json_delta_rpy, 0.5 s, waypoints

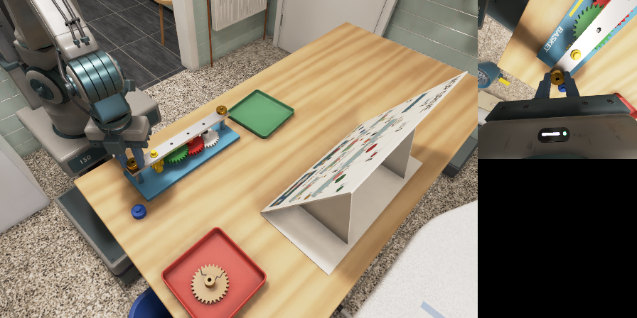R 439 -28 91, 1 0 -100, 75 66 1, 25. Base. Camera 885 -177 617, -41 47 -78, 74 68 1

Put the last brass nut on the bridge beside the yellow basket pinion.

{"arm": {"position": {"x": -1.3, "y": 1.4, "z": -1.8}, "rotation": {"roll": 0.4, "pitch": 1.3, "yaw": -68.5}, "grip": 0.00}, "base": {"forward": 0.0, "left": 0.1, "turn_left": 0.1}}
